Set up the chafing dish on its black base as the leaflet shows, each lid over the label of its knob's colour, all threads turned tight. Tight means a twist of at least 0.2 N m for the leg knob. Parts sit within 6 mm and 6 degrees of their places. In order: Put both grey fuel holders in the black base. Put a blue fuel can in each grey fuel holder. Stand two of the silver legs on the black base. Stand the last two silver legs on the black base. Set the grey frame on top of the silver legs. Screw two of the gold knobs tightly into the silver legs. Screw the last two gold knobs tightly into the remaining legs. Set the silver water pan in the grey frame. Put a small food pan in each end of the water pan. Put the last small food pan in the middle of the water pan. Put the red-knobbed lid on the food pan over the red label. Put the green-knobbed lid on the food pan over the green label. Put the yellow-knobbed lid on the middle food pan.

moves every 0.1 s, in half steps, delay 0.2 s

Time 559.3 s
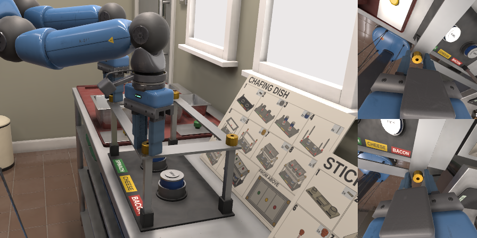C518 R488573428500600500576500435036e414524457 L457573517500600500572500431036e384515551

hold
hold
hold
hold
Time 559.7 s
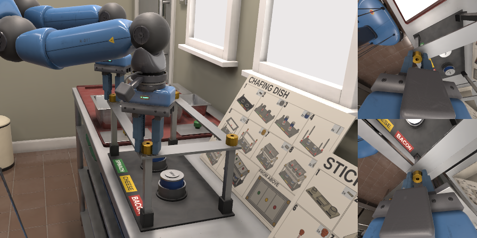C518 R488573428500600500597500476026e414524457 L457573517500600500595500470025e384515551

hold
R500498500500544500500 L500500500500544500500
R500498500500586500500 L500500500500586500500
R500498500500600500500 L500500500500600500500
R500498500500602500500 L498500501500602500500
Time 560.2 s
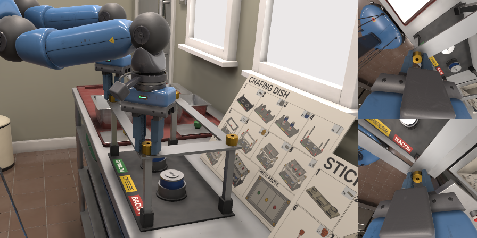C518 R488573428500600500589500455026e414524457 L457573517500600500586500449025e384515551

R500498500500602500500 L498500501500602500500
R498498501500602500500 L498500501500602500500
R498498501500604500500 L500500500500604500500
R498498501500598500500 L498500501500598500500
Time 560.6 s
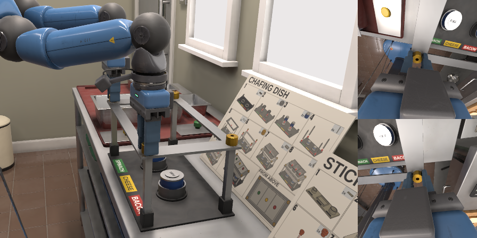C518 R488573428500600500523500403026e414524457 L457573517500600500517500401025e384515551

R498498501500574500500 L498500501500574500500
R498498501500548500500 L498500501500548500500
R498498501500536500500 L498500501500536500500
R498498501500534500500 L498500501500534500500
